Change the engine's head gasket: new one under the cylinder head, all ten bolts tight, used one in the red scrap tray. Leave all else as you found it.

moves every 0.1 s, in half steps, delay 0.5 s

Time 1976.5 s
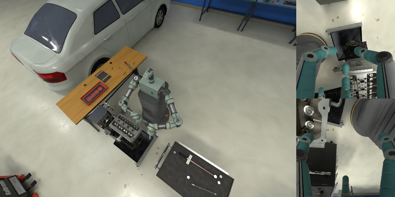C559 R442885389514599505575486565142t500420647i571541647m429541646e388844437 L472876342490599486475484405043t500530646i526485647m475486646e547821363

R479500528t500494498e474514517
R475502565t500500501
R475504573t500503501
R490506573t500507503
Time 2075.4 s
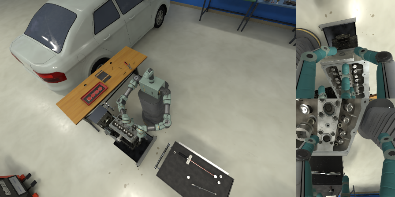C559 R417877375515599506575485564142t500427650i571541647m429541646e384834436 L444873337489598486475484405044t500530646i526485646m474485646e518821361

R507508568t500511505
R519502524t500509504
R519496474t500502501e535502472
R520490440t500499499e563496449
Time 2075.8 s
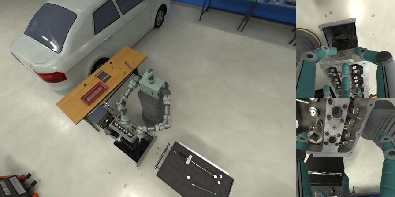C559 R412877376514599505575486565142t500410643i571541647m429541646e380834440 L443873336489598486475484405044t500530646i526485646m474485646e518821360

R521492435t500498499
R511488434t500494498
R496490438t500487496
R482494478t500488495
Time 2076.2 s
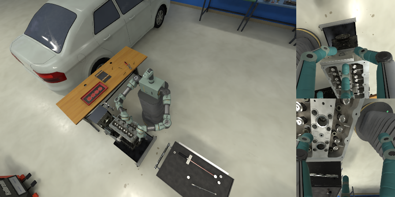C559 R412879386514599505575486565142t500419647i571541647m429541646e374836444 L443873337489598486475484405044t500530646i526485646m474485646e518821361

R481500530t500497498
R475502565t500501500
R475502573
R488504574t500505502
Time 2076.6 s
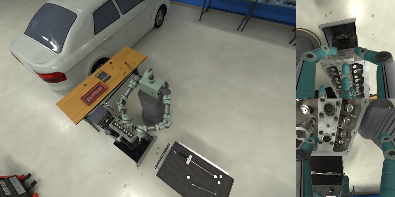C559 R417877375515599506575485564142t500426649i571541647m429541646e385835436 L444873337489598486475484405044t500530646i526485646m474485646e518821361

R507508568t500510505
R521502526t500509504
R519496474t500502501 L502498502
R520490440t500499499
